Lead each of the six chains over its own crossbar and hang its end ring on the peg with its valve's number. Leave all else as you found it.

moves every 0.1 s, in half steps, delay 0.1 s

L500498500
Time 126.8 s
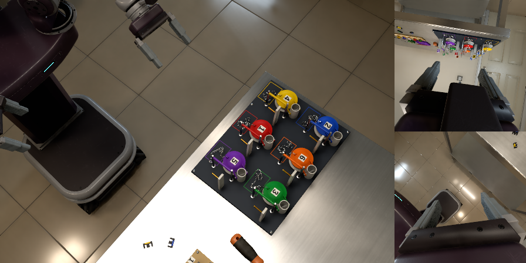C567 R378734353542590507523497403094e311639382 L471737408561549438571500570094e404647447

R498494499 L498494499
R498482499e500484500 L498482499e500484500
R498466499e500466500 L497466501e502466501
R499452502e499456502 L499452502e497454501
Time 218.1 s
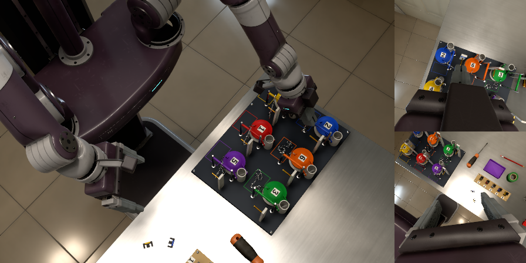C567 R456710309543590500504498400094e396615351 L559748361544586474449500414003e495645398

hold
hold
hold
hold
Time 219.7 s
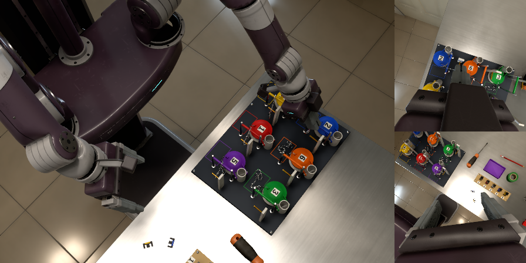C567 R456710309543590500504498400094e396615351 L561747357544586474448500414003e497645396

L508506498
L508506498
L507506497
L508504495
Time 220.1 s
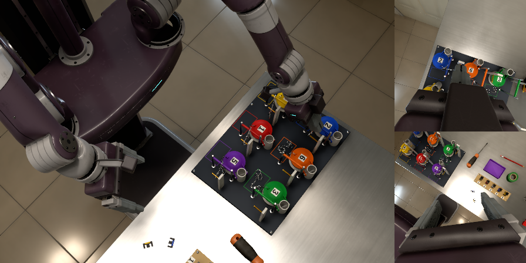C567 R456710309543590500504498400094e396615351 L563749357544586474448500414003e499646395

L510502492
L512500489
L509504494
L503510502
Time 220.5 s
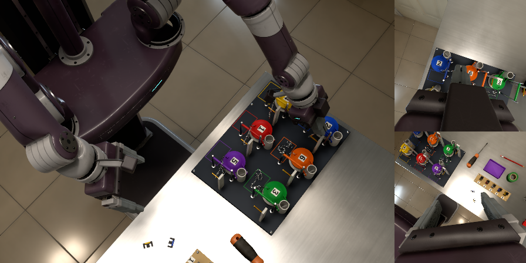C567 R456710309543590500504498400094e396615351 L565750355544586474448500414003e501647394

L502518508500498500500
L501522513
Re502500501 L502520511e500522504
L502516508501498498500e497520505
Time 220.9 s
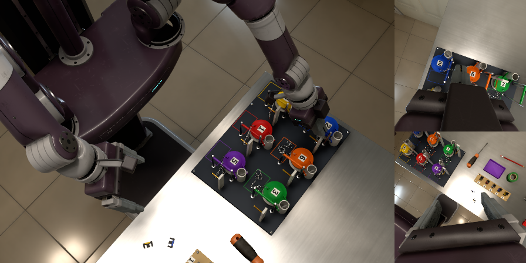C567 R456710309543590500504498400094e396615351 L566754356544586474449500414003e503650393

hold
L498502503
hold
hold
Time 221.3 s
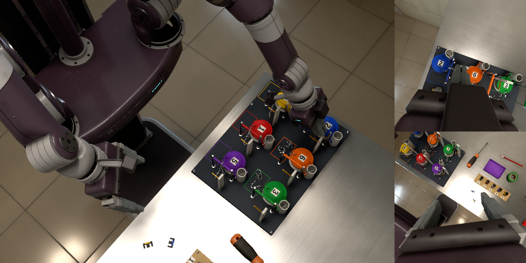C567 R456710309543590500504498400094e396615351 L566756357544586474450500414003e502653394

hold
hold
hold
hold
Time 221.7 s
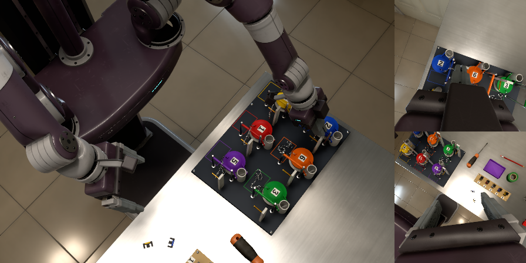C567 R456710309543590500504498400094e396615351 L566756357544586475450500414003e502653394

hold
hold
hold
hold
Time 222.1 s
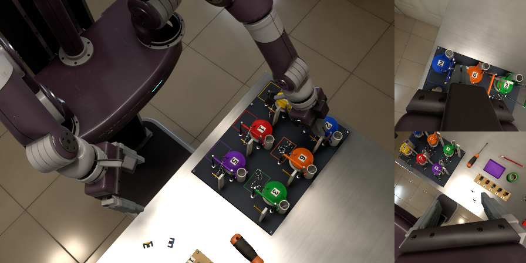C567 R456710309543590500504498400094e396615351 L566756357544586475450500414003e502653394

hold
hold
hold
hold
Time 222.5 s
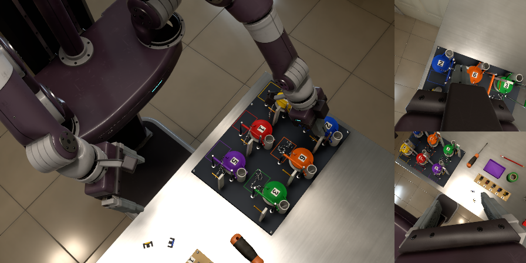C567 R456710309543590500504498400094e396615351 L566756357544586475450500414003e502653394

hold
hold
hold
hold
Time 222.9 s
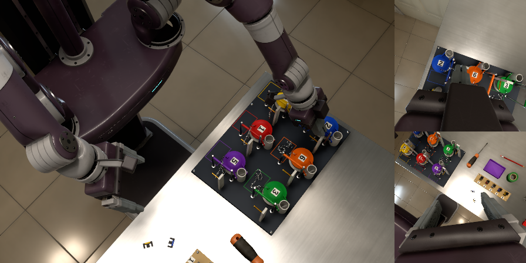C567 R456710309543590500504498400094e396615351 L566756357544586475450500414003e502653394

hold
hold
hold
hold
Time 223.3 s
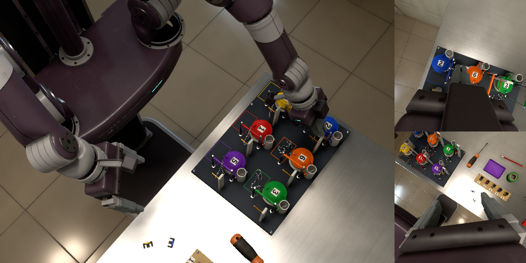C567 R456710309543590500504498400094e396615351 L566756357544586475450500414003e502653394

L496494502
L495490504e498492503
L490486508e497484505
Re500500500 L487482509
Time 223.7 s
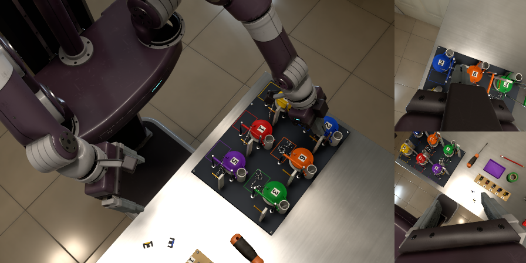C567 R456710309543590500504498400094e396615351 L566754357545586475450501414003e501653395

L484480511
L482476510
L481476504
L482482498499502502500
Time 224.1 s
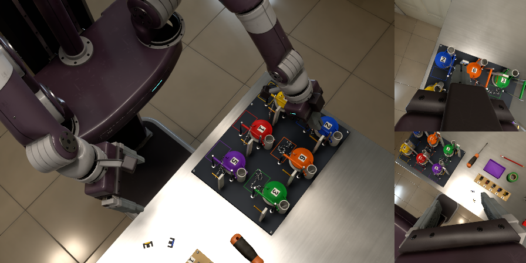C567 R456710309543590500504498400094e396615351 L562750359545586475450501414003e498649397

L488486497
L490494496500502500500
L495496497
hold
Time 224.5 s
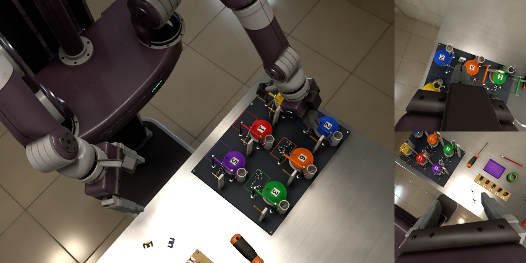C567 R457710309543590500504498400094e396615351 L560748359544586474449500414003e497646397

hold
hold
hold
hold
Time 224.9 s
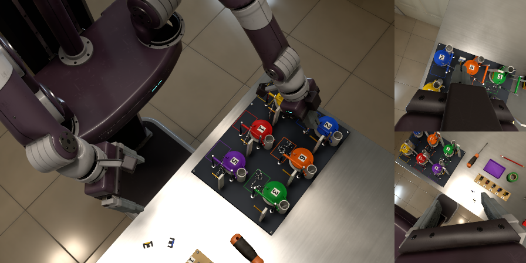C567 R456710309543590500504498400094e396615351 L560748359544586474449500414003e496646397

hold
hold
hold
hold
